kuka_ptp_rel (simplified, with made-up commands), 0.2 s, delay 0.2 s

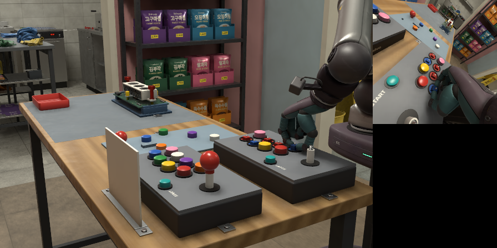R joints -22 31 21 86 -39 92 136, 475 186 43, 0 0 -100, 9 -100 0, 4, tips 18 32 106, 18 59 108, 7 43 72, -10 41 64, -21 40 58. Torso joints 506. Camera 1038 922 363, -36 -89 -28, -92 38 -1

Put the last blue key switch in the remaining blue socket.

GRIP(8.0)
SET_thumb({thumb_x 0.0, thumb_y -5.2, thumb_z 1.1})
SET_index({index_x 0.0, index_y 4.8, index_z 0.1})
SET_middle({middle_x 0.0, middle_y -0.2, middle_z 1.0})
